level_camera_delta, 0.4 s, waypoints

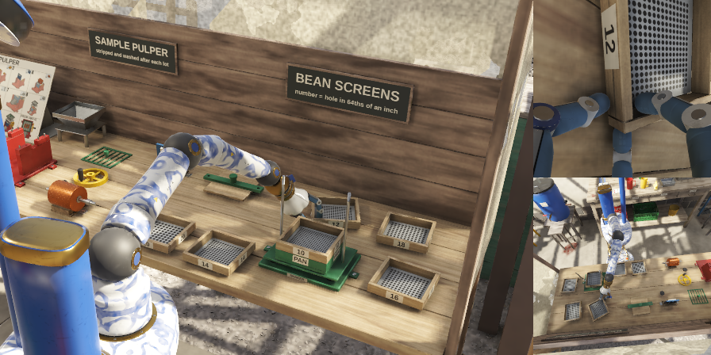R 171 1037 1664, 58 77 25, 73 -36 -57, 27, tips 0 -21 147, 19 11 147, -19 11 146. Base. Camera 1859, 1 47 88, 100 -3 0

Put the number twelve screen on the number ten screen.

R499501499500500500475t500508497i490494496m509494496 B500500500
